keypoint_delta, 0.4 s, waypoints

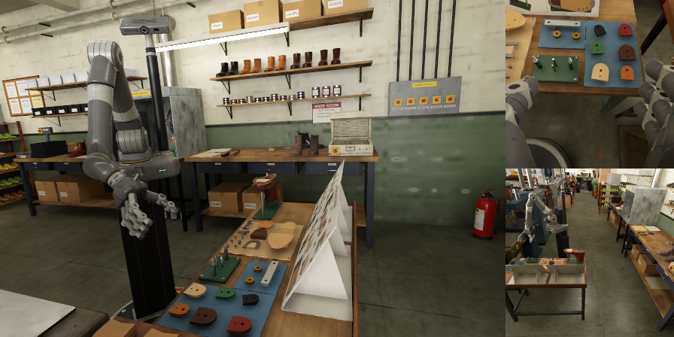R -331 331 874, 72 64 -26, -34 0 -94, 130, tips 0 -77 176, 30 76 178, 0 76 178, -30 76 178. Base. Camera 1367, -1 21 98, 100 7 0

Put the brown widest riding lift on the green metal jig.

R542504443484508475524486526t500513500i500481500m500481500r500481500 B500500500
